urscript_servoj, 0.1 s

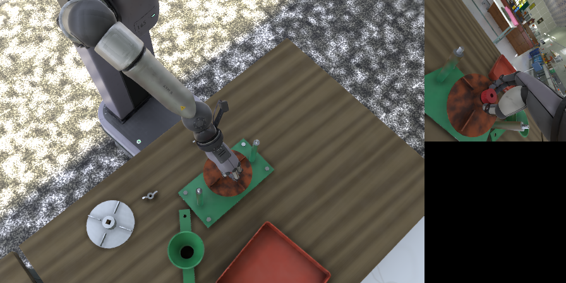R joints 144 12 9 102 -73 -16 68, 574 -162 130, 1 0 -100, 99 -10 1, 29, tips 10 18 104, 21 59 105, 5 60 105, -8 36 47. Torso joints 713. Base. Camera 766 -439 1139, -25 28 -93, 74 67 0
servoj([2.5202, 0.2091, 0.1500, 1.7770, -1.2821, -0.2808, 1.1928])
rq_move(165)
set_thumb([0.010, 0.018, 0.104])
set_index([0.021, 0.059, 0.105])
set_middle([0.005, 0.060, 0.105])
set_ring([-0.008, 0.036, 0.047])
set_torso([0.713])
set_base([0.000, 0.000, 0.0000])

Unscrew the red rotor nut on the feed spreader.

servoj([2.4949, 0.1912, 0.1551, 1.7327, -1.2398, -0.3260, 1.2269])
rq_move(96)
set_thumb([0.012, 0.006, 0.104])
set_index([0.020, 0.071, 0.105])
set_middle([0.005, 0.072, 0.105])
set_ring([-0.008, 0.034, 0.052])
set_base([0.000, 0.000, 0.0001])
